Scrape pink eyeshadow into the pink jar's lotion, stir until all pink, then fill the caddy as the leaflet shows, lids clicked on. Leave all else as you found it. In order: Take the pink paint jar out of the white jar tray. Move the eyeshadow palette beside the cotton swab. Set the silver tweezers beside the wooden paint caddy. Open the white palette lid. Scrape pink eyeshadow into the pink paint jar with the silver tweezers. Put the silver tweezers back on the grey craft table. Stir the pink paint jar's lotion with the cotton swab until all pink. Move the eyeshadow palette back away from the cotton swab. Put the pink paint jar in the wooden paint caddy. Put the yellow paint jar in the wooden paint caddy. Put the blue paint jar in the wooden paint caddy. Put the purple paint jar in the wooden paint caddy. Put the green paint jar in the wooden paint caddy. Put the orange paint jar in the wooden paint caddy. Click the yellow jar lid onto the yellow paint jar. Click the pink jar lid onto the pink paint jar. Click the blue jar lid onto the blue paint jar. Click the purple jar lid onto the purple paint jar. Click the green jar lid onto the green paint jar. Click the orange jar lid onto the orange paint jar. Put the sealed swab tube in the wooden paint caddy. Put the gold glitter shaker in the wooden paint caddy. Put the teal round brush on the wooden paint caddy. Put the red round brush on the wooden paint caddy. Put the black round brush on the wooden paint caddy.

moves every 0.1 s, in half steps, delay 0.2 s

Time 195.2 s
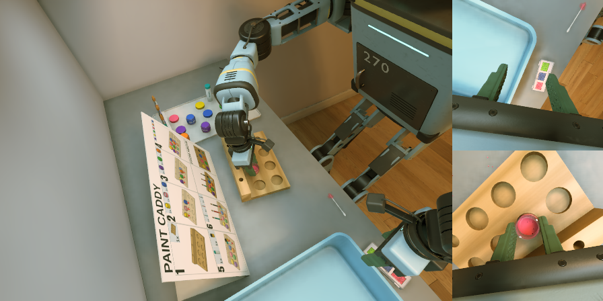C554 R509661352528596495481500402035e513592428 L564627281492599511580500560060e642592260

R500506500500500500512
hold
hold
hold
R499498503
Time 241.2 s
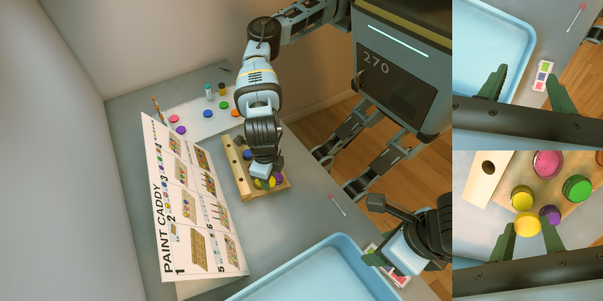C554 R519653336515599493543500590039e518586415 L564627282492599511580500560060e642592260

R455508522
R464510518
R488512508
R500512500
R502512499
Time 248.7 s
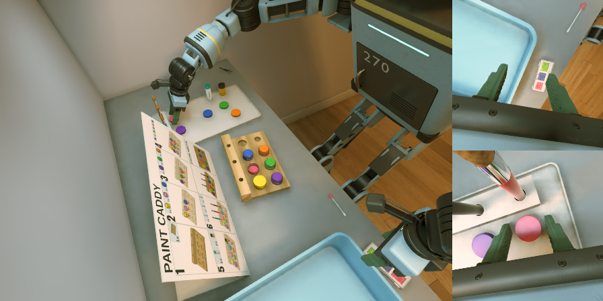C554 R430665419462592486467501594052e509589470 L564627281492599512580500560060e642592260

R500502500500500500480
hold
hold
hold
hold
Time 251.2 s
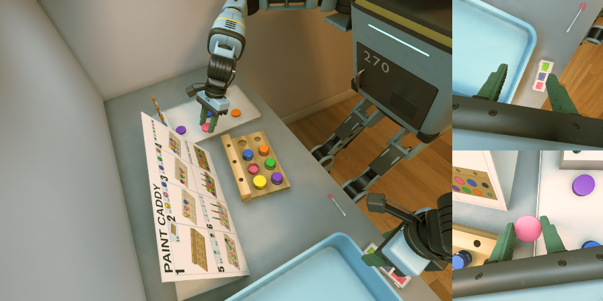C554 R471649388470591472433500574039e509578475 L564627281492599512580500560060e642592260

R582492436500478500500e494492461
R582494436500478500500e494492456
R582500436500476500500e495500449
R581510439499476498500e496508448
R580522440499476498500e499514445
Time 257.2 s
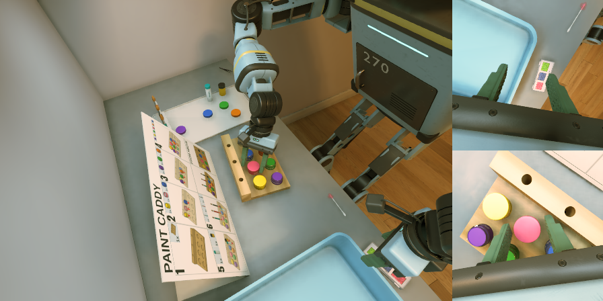C554 R507658351483592464410500543052e508584445 L564627281492599512580499560060e642592260

hold
R500478500
R498452505500502500500
R484436526502522499500
R468438552505542497500e496456536
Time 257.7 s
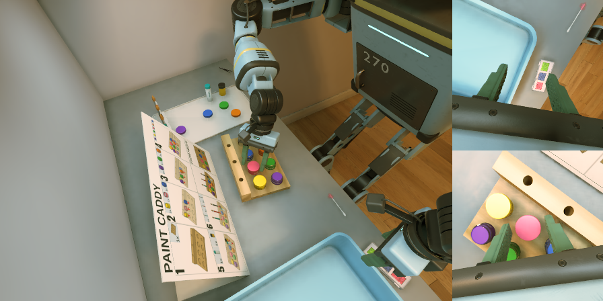C554 R507654352483592464410500543052e508583445 L564627281492599512580500560060e642592260

R455452572506550495500e496462547
R452474582506550495500e498476550
R452498587505550493500e500492549
R450514588505552493500
R450522588505552493500
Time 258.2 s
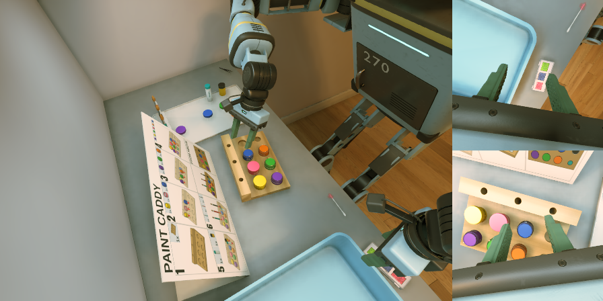C554 R497642369474594477434500575052e507574455 L564627281492599512580500560060e642592260

R449526586504550491500
R450526588504552491500
R452524587504552491500e506506539
R452524587502550490500e507504541
R451524585500550491500e509508540
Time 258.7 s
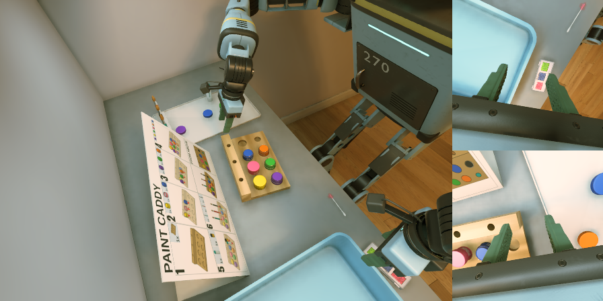C554 R483648393474596494478500598052e508576469 L564627281492599512580500560060e642592260

R453524584500552491500
R453522584498550492500
R455526585497550490500
R456522578498548492500
R472512547500530496500
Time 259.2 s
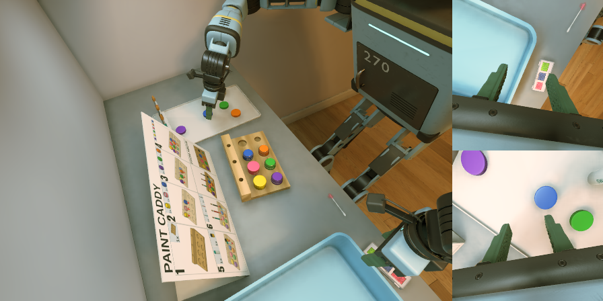C554 R470655416483598504526501597052e510579480 L564627281492599512580500560060e642592260

R492504515499510498500
hold
hold
hold
hold
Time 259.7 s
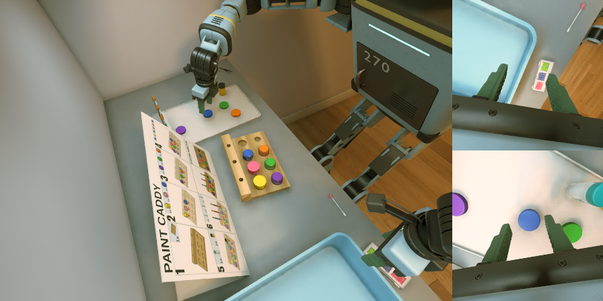C554 R465657424487599506543500590052e512581484 L564627281492599512580500560060e642592260

R502522499
R503542501
R503544501
R500532500e497508490
R500518500
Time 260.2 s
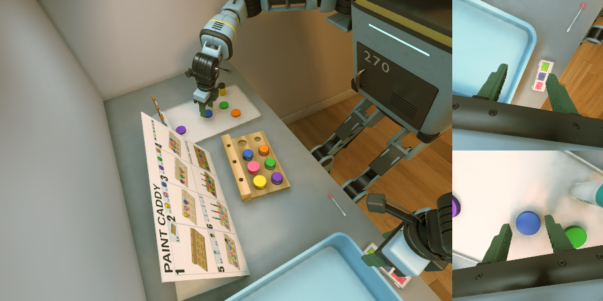C554 R466663424487599506543500590052e512583483 L564627281492599512580500560060e642592260

hold
hold
R500500500500500500480
hold
hold
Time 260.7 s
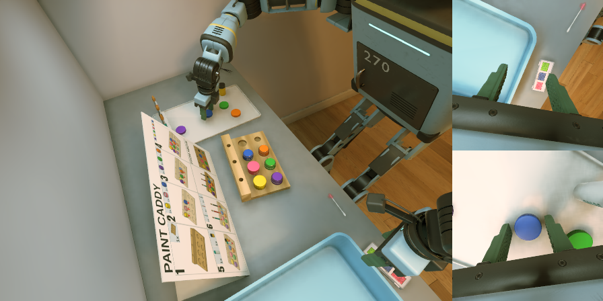C554 R466666424487599506543500590052e511584482 L564627281492599512580500560060e642591260

hold
hold
hold
R500480500500500500490
R504456496
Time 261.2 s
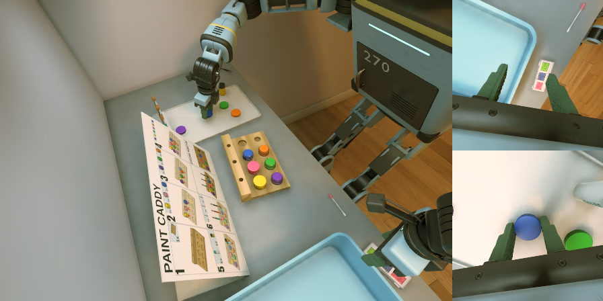C554 R466666424487599506543500590039e511584482 L564627281492599512580500560060e642591260

R519438475
R534432452
R547444434
R556464425
R558486419e486490449
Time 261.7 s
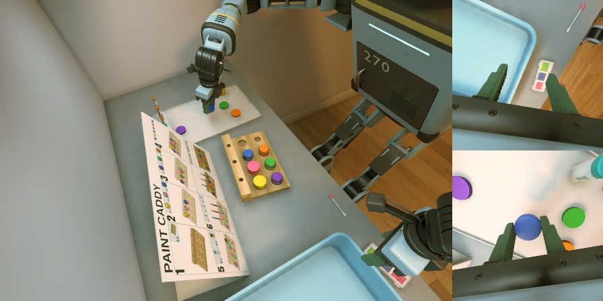C554 R471652417487599506543501590039e511579482 L564627281492599511580500560060e642591261

R559502417e486494440
R560508419
R561508416
R561510416
R559508417
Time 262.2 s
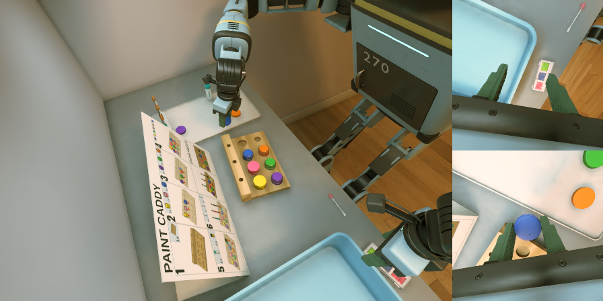C554 R487650395487599506543500590039e508577468 L564627281492599511580500560060e642592260

R560508419
R562510418e506504419
R561508416
R554506421
R535506453
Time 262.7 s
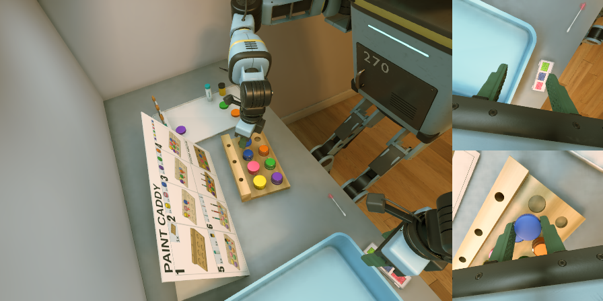C554 R504653372487599506543500590039e508580446 L564627281492599511580500560060e642592260

hold
hold
hold
R477504512
R454508521
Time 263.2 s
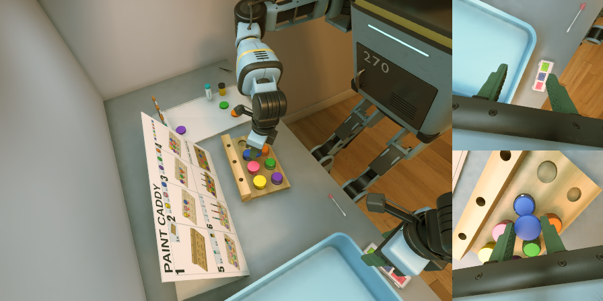C554 R510653364487599506543500590039e510581436 L564627282492599511580500560060e642592260

R464510518
R487512506
R500512500
R502512499
R500514500
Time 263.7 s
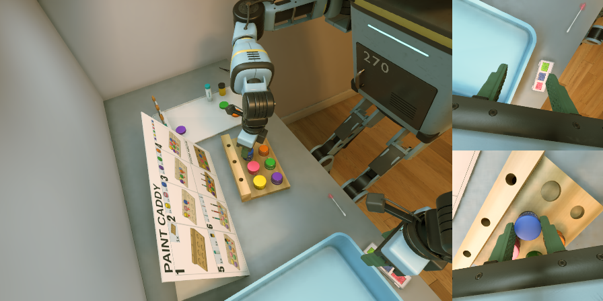C554 R504656367487599506543500590039e509583439 L564627281492599511580500560060e642592260

R500514500
hold
hold
R500512500
R498518501
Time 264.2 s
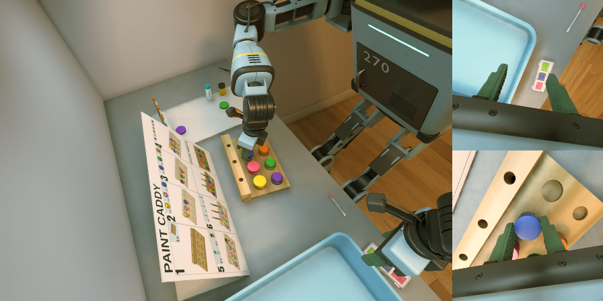C554 R504658367487599506543500590039e509584438 L564627281492599511580500560060e642592260

R498526501
R498530501
R498530501
hold
hold
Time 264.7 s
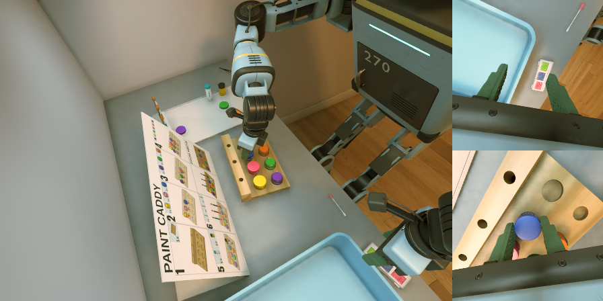C554 R504658367487599506543500590039e509584438 L564627282492599511580500560060e642592260

R498516501
R500504500499500498513
R500502500
R500500500500500500500
hold
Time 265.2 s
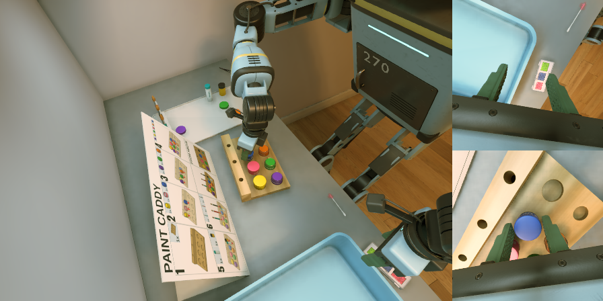C554 R504659367488599506543500590051e509584438 L564627281492599512580499560060e642592260

hold
hold
R500476500
R495454503500498500500
R469450518502492504500
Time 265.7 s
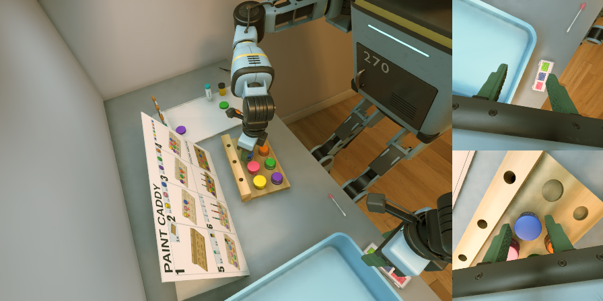C554 R504658367487599506543500590052e509584438 L564627281492599512580500560060e642592260

R438460538504484507500
R420478547504482509500e493474539
R415494549503480510500
R415506549503480510500
R415514549503480510500
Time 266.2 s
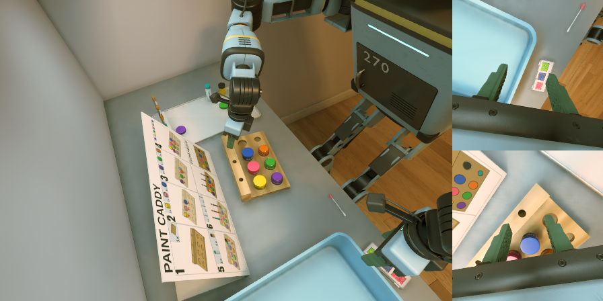C554 R490648375481598507532500595052e508577445 L564627281492599512580500560060e642592260

R416516547504480512500
R416514547502482513500
R414514547501482511500
R415516549501480511500
R417516548501480511500
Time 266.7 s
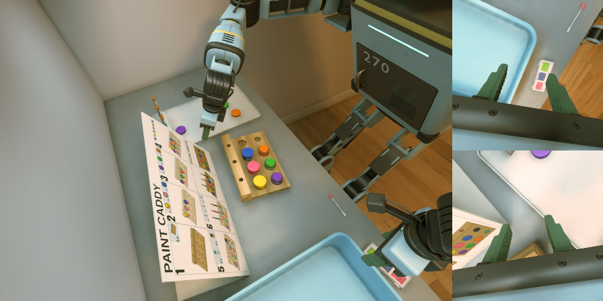C554 R466651388471595504514500599052e507578455 L564627281492599512580500560060e642592260

R416516547501482511500e503508519
R417514544499482512500e501508515
R423512543499482512500e501512515
R453510530501488506500
R484500508499496503500
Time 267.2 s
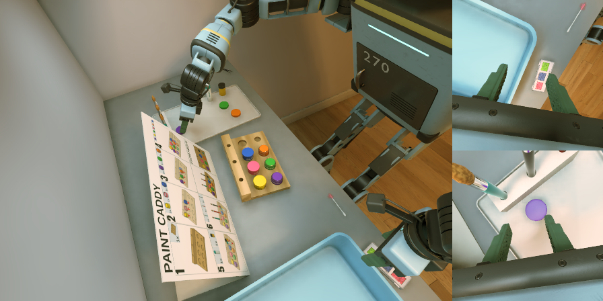C554 R443656401461592498496500600052e507581461 L564627281492599512580499560060e642592260

hold
hold
hold
hold
R498524501
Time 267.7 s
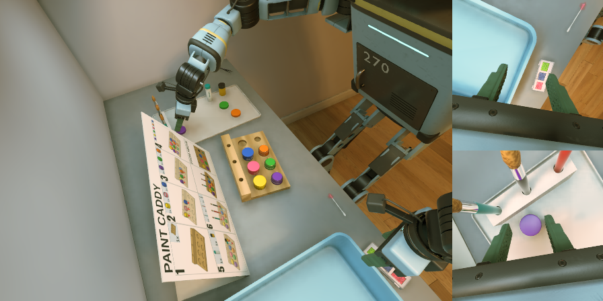C554 R439656403459591497492500600052e507583463 L564627281492599512580500560060e642592260

R499546503
R498548501
R500532500
R500516500
hold
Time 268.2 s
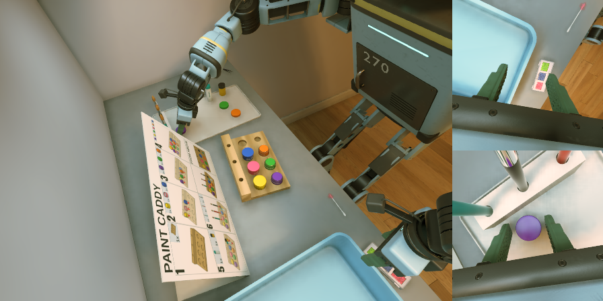C554 R439664403460591497492500600052e508587461 L564627281492599512580500560060e642592260

hold
R500502500500500500480
hold
R499502498500500500500
hold
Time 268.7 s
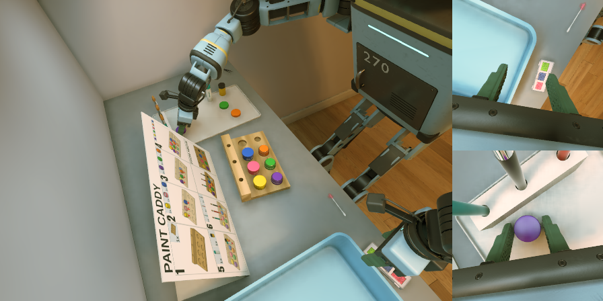C554 R439665403459591497493500600039e508588460 L564627281492599512580500560060e642592260

hold
R500502500
R500502500500500500490
hold
hold
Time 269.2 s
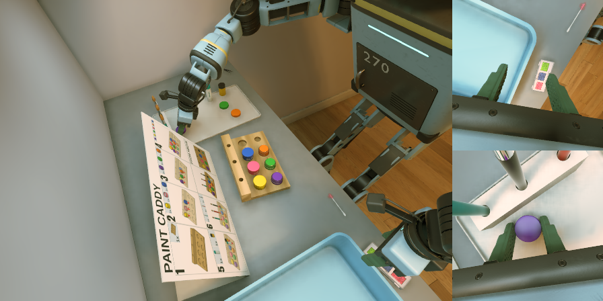C554 R439665403459591497492500600039e508588460 L564627281492599512580500560060e642592260

hold
hold
R500462500
R504422496
R530410480500490500500
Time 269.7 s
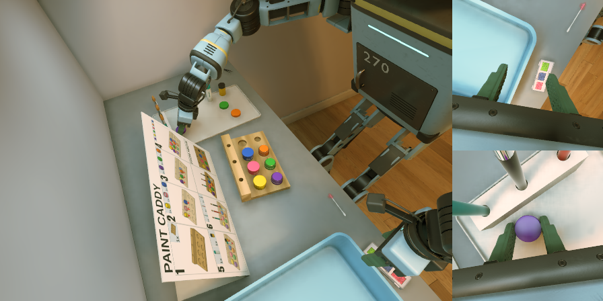C554 R439665403460591497492500600038e508588460 L564627281492599512580500560060e642592260

R562426462500482500500
R576446451500478500500e500458513
R584466444501476497500e501470506
R591488441501476497500e499486494
R593504440500478500500
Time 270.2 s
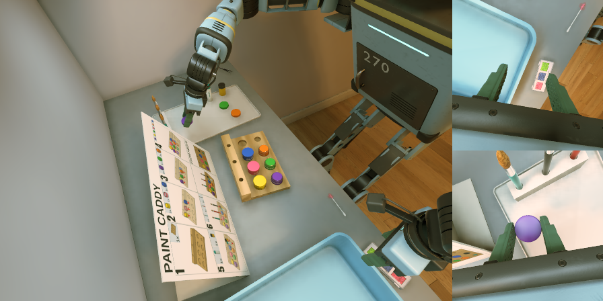C554 R452645395460591491479500598038e507576466 L564627281492599512580500560060e642592260

R595508439500478500500
R596514441499478498500
R595514439500476500500
R593514440500476500500e498502461
R593512440500478500500e499500453
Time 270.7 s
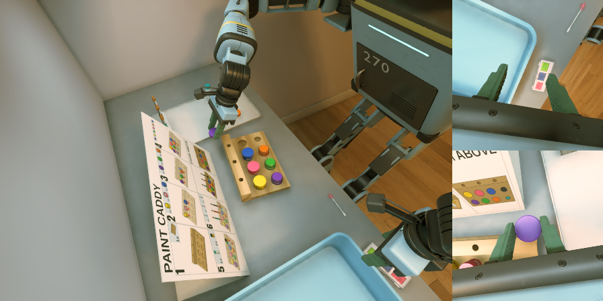C554 R478646379463591483458500591038e507575463 L564627281492599512580500560060e642592260

R593512440500478500500e500504451
R594514442501478497500e502508445
R594512442499476498500e505510444
R593510440500476500500e508510440
R596512441500478500500e512514434
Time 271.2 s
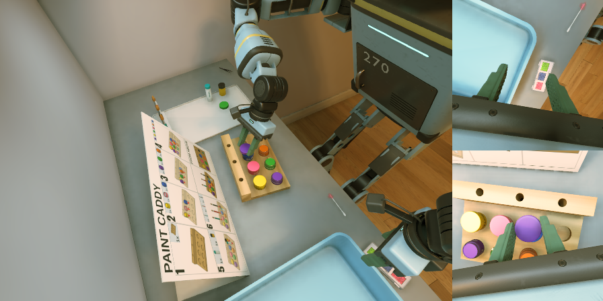C554 R504650363468591476440500580038e507576450 L564627281492599512580499560060e642592260

R596514441500478500500e514514430
R587510445500478500500e517510436
R553506467500486500500e512506461
R519502488
hold
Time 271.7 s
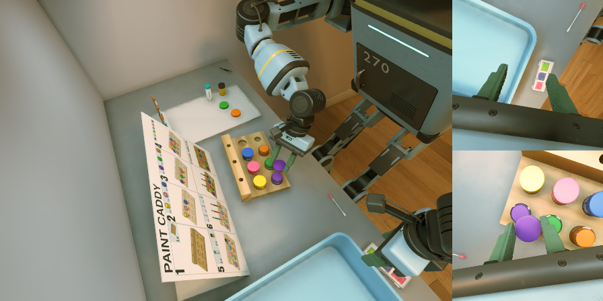C554 R529653347473591470425499566038e511580432 L564627281492599512580500560060e642592260

hold
R479502481
R466506463
R475510472
R491510491
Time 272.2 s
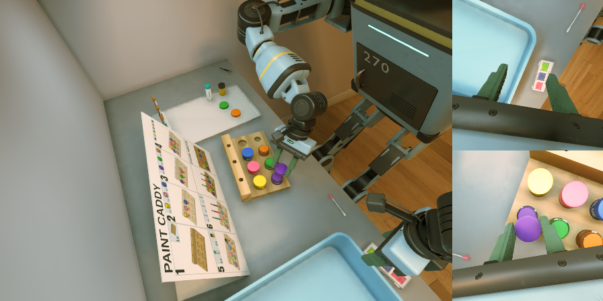C554 R527653344473591469424500565038e511580429 L564627281492599511580500560060e642592260

R497510499
R500512500
R500514500
R500514500
hold
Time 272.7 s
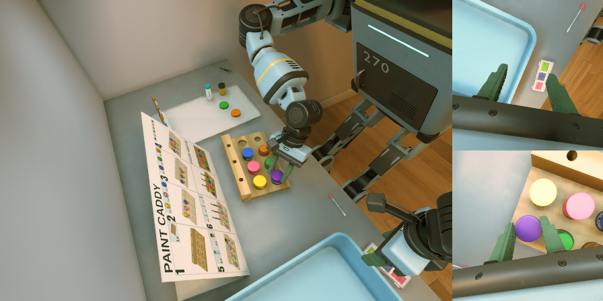C554 R525656342473591469424500565038e512583427 L564627281492599511580500560060e642592260

R498510501
hold
hold
R497510499
R495516498
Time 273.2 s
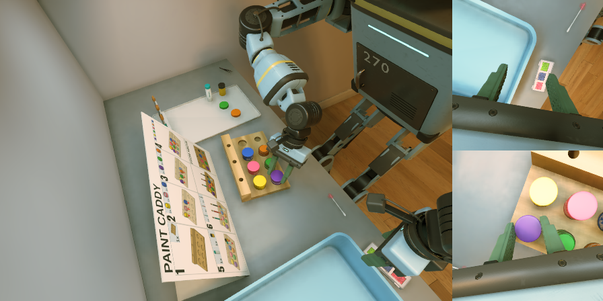C554 R525657342473591469424500565038e512583427 L564627281492599512580500560060e642592260

R496522497
R495526498
hold
hold
R496514500
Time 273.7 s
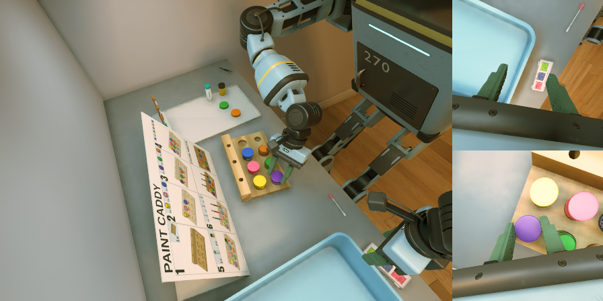C554 R525658341472591468424500565038e513584427 L564627282492599511580500560060e642592260

R498502501504500498513
R498500501
Re501490497
hold
hold
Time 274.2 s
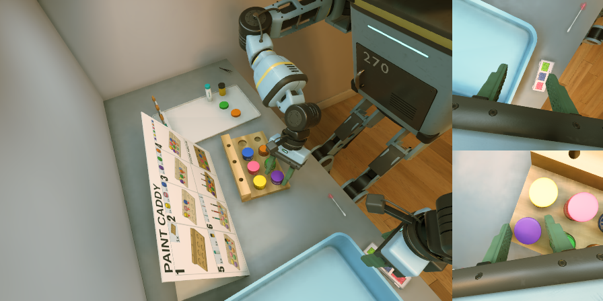C554 R524658341473591470424499565051e512584427 L564627281492599512580499560060e642592260

hold
hold
hold
R500476500
R497458508500502500500
